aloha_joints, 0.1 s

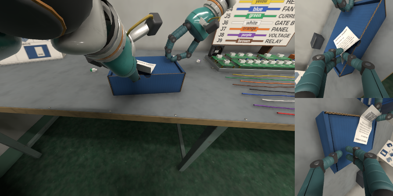R joints 86 52 -79 73 126 -58 -69, 557 -88 898, -4 61 -79, -5 79 61, 7, tips 0 -12 146, 12 12 147, -12 12 147. L joints 57 34 -63 130 3 -100 107, 453 44 906, 80 -8 -60, -57 -44 -69, 0, tips 0 5 144, 12 -9 147, -12 -8 147. Torso joints 467. Base. Head 0 42. Camera 191 0 1023, 74 0 -67, 0 -100 0
[0.987, 0.595, -1.097, 2.274, 0.051, -1.743, 1.868, 0.00, 0.000, 0.005, 0.144, 0.012, -0.009, 0.147, -0.012, -0.008, 0.147, 1.495, 0.904, -1.374, 1.279, 2.195, -1.021, -1.197, 0.06, 0.000, -0.012, 0.146, 0.012, 0.012, 0.147, -0.012, 0.012, 0.147, 0.467, 0.000, 0.000, 0.000, 0.001, 0.734]

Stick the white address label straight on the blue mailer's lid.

[0.990, 0.602, -1.091, 2.278, 0.060, -1.739, 1.863, 0.00, 0.000, 0.005, 0.144, 0.012, -0.009, 0.147, -0.012, -0.008, 0.146, 1.494, 0.902, -1.376, 1.275, 2.193, -1.022, -1.199, 0.11, 0.000, -0.019, 0.148, 0.012, 0.012, 0.147, -0.012, 0.013, 0.147, 0.467, 0.000, 0.000, 0.000, 0.002, 0.734]
